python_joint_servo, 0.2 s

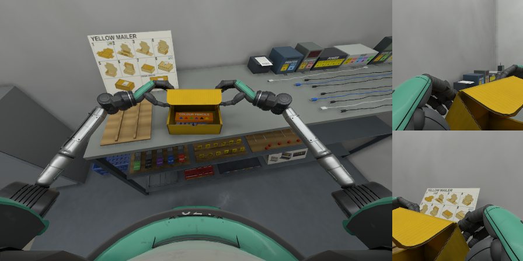R joints 23 37 -22 93 115 -42 -35, 533 -96 1008, 7 83 -55, 75 32 58, 39, tips 15 22 124, 21 77 126, 4 75 125, -12 72 121, -27 74 109. L joints 24 38 -22 91 117 -44 -37, 534 106 1005, 6 -84 -55, -74 33 -59, 45, tips 15 -17 124, 21 -78 125, 4 -77 125, -12 -77 121, -27 -79 109. Torso joints 313. Base. Head 0 50. Camera 102 0 1360, 59 0 -80, 0 -100 0
right.servo_j([0.409, 0.653, -0.386, 1.626, 2.001, -0.727, -0.605])
right.gripper.move(0.039)
right.move_thumb(0.015, 0.022, 0.124)
right.move_index(0.021, 0.077, 0.126)
right.move_middle(0.004, 0.075, 0.125)
right.move_ring(-0.012, 0.072, 0.121)
right.move_little(-0.027, 0.074, 0.109)
left.servo_j([0.417, 0.658, -0.376, 1.589, 2.044, -0.773, -0.652])
left.gripper.move(0.045)
left.move_thumb(0.015, -0.017, 0.124)
left.move_index(0.021, -0.078, 0.125)
left.move_middle(0.004, -0.077, 0.125)
left.move_ring(-0.012, -0.077, 0.121)
left.move_little(-0.027, -0.079, 0.109)
torso.move(0.313)
base.move(0.000, 0.000, 0.000)
head.move(-0.001, 0.874)

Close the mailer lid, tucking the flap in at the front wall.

right.servo_j([0.307, 0.574, -0.296, 1.624, 2.049, -0.758, -0.870])
right.gripper.move(0.035)
right.move_thumb(0.016, 0.022, 0.124)
right.move_index(0.021, 0.072, 0.125)
right.move_middle(0.004, 0.074, 0.125)
right.move_ring(-0.012, 0.070, 0.121)
right.move_little(-0.027, 0.073, 0.109)
left.servo_j([0.317, 0.575, -0.281, 1.585, 2.092, -0.809, -0.919])
left.gripper.move(0.044)
left.move_index(0.021, -0.077, 0.125)
base.move(0.000, 0.000, -0.001)
head.move(0.001, 0.873)
